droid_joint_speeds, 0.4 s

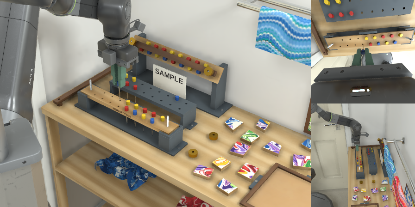R joints 43 43 74 0 62 22, 420 -428 149, 0 0 -100, -90 -43 0, 11. Torso joints 394. Camera -747 37 944, 73 -37 -57, -44 -90 1

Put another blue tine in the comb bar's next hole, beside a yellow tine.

[-0.01, -0.02, 0.04, 0.00, -0.02, 0.01, 1.00, 0.000]
